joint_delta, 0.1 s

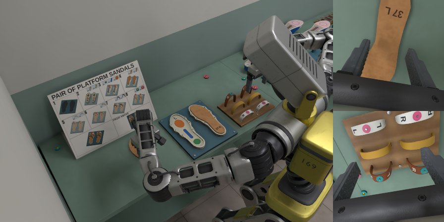R joints 112 75 -107 131 -83 90 -113, 320 -280 154, 0 0 -100, 21 98 0, 95. L joints 66 52 -69 92 75 -93 31, 473 286 53, 0 0 -100, 12 99 0, 56. Torso joints 378. Base. Camera -143 780 1060, 51 -51 -70, -72 -69 -3

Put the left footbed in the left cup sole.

L498499499499498503500500 B500500500
